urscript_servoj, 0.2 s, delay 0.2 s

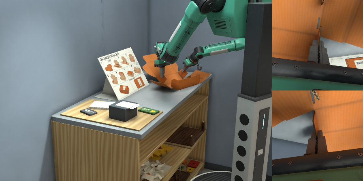R joints 31 29 -64 85 7 -49 57, 650 -147 75, 66 10 -75, -15 99 1, 2. L joints 34 6 -40 65 27 -92 40, 616 82 75, -6 -1 -100, -14 99 0, 2. Torso joints 928. Base. Camera -1298 1627 730, 79 -54 -30, -57 -82 0
servoj([0.5497, 0.5111, -1.1217, 1.4794, 0.1208, -0.8526, 1.0032]) # right
rq_move(250) # right
servoj([0.5965, 0.0970, -0.6977, 1.1314, 0.4717, -1.6017, 0.7061]) # left
rq_move(250) # left
set_torso([0.928])
set_base([0.000, 0.000, 0.0000])

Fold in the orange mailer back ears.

servoj([0.4832, 0.5191, -1.0939, 1.5025, -0.0278, -0.8077, 1.0795]) # right
rq_move(255) # right
servoj([0.5202, 0.1372, -0.7412, 1.2707, 0.3610, -1.5269, 0.7814]) # left
rq_move(255) # left
set_base([0.000, 0.000, 0.0002])
